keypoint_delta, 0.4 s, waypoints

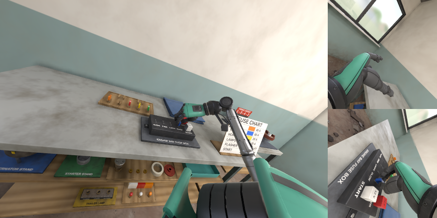R 182 260 469, -16 89 42, -97 -7 -22, 2, tips 13 38 124, 22 55 125, 6 56 125, -10 43 56, -22 41 51. L -365 95 47, -30 2 95, 94 20 29, 96, tips 15 12 123, 24 -105 124, 6 -106 125, -10 -40 66, -21 -39 60. Base. Head -59 14. Camera 1096, 16 42 89, 94 -35 0

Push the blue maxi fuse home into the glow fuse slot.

R498516501499499500508500502t508542475i497478489m499478487r500499500l501500501 L499501501501499500501499500t500500500i499500500m499500500r500499500l500500501 B500500500
